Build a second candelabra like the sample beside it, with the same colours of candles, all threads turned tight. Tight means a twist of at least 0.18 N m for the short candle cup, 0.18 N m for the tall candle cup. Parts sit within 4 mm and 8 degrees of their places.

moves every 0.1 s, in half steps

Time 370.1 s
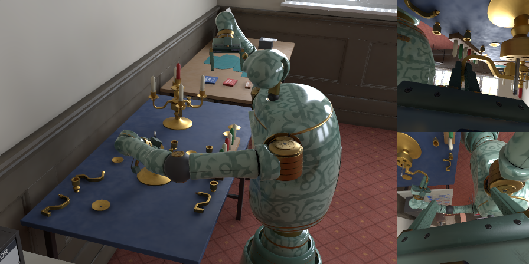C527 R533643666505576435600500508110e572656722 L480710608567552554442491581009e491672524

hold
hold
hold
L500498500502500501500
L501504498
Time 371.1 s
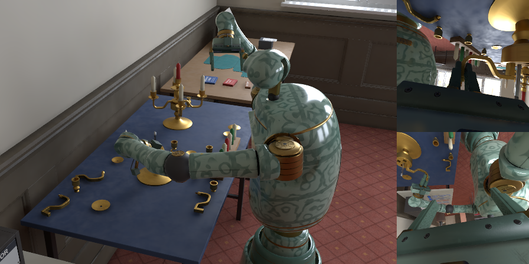C527 R533643666505576435600500508110e572656722 L479713607567553552443491582009e491674526

L501506498
hold
hold
hold
L500506500
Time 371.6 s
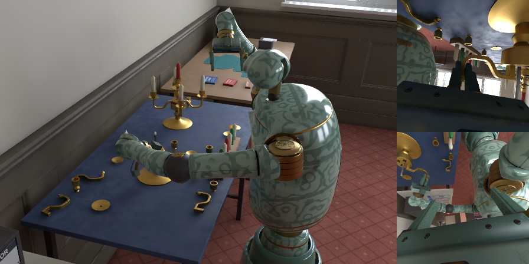C527 R533642666505576435600500508110e572656722 L479714607567553552443491582009e491674526

L500514500500500500500
L500518500
L500516500
L502516501
L502512501
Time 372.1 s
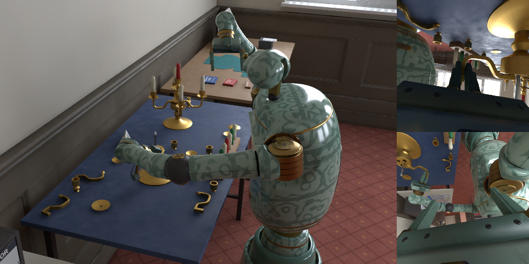C527 R533642666505576435600500508110e572656722 L479719607567553552443492582009e492676527

hold
L500500500500500500500
hold
hold
L500498500500500500518
